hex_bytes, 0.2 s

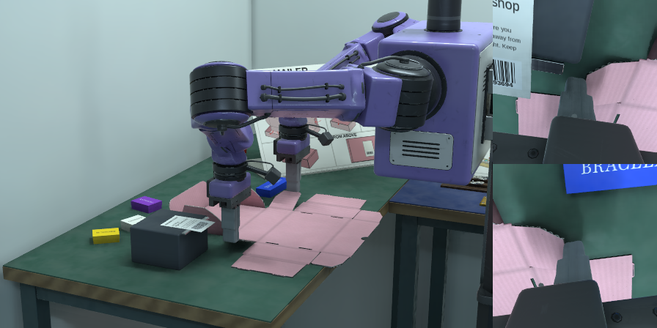R 107 594 1860, 0 100 1, 41 -1 91, 0. L -36 594 1544, 0 100 0, 41 1 91, 0. Base. Camera 632, 0 28 96, 100 1 0

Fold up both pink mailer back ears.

80579D7758107FB7FFFFF7FF86777D7FB7F27FDFFF800800800
